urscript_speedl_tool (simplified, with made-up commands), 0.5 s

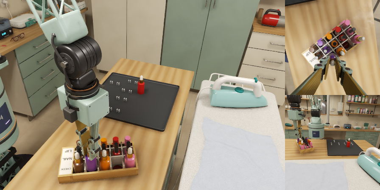R -147 603 523, -1 100 0, 81 1 -59, 20. Camera 729, 2 58 81, 100 -4 0

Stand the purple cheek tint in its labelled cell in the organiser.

speedl(in_tool([0.000, 0.000, 0.047, 0.01, 0.00, 0.00]), a=5)
rq_move(212)
